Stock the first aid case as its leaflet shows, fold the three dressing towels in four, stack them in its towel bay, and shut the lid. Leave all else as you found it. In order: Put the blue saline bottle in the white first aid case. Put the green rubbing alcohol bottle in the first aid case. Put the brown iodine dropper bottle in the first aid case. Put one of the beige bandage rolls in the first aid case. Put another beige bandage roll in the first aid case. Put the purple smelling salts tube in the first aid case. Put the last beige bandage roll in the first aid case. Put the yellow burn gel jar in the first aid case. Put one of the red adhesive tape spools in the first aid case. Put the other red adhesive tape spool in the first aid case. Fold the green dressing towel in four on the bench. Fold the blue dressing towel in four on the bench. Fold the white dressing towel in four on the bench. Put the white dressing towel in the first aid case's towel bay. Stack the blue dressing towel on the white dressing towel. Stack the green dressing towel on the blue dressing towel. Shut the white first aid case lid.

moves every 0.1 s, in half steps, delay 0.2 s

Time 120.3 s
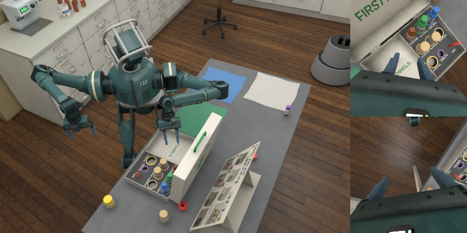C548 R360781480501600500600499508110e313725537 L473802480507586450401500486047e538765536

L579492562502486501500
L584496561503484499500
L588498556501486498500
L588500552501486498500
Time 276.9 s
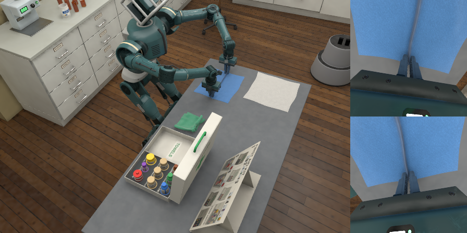C548 R531834595504600508587500451008e468753555 L561835649496600492413501549007e542759722

L501506502500500500505
hold
hold
R497508499500500500495 L500506500501500502495
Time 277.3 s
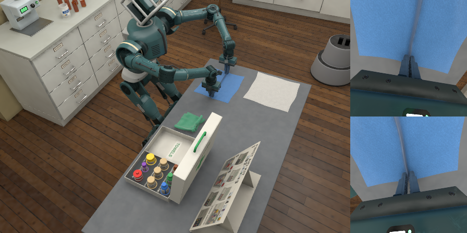C548 R531835595504600508587500451008e468753555 L561835649496600492413500549007e542759722

hold
hold
hold
hold
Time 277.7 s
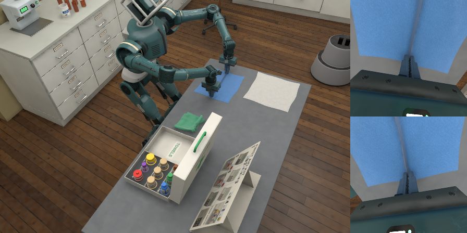C548 R531834595505600508587499451003e467753555 L561835649496600492413500549002e542759722

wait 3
R500498500 L499496503
R500486500 L499484503
R500468500e498476501 L500468500
R499456498 L502456499
R502452499 L502452499
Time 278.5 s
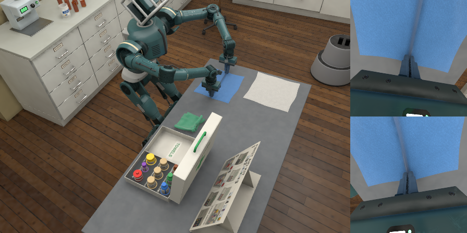C548 R531832595504600508587500451003e467750555 L561833649495600493413500549002e542757723

R502450499 L501450497
R503446496 L501446497e498472501
R503442494 L502442495e497468499
R504438491 L504440491
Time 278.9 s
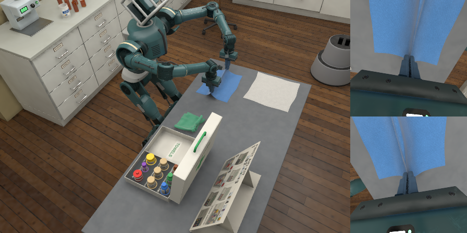C548 R531821595505600508587500451003e465744555 L562822649496600492413500549002e541752723

R505434488 L506436490
R505434484 L504434486
R503442477 L504440479499500498500
R503454461498500497500 L503454461497500495500
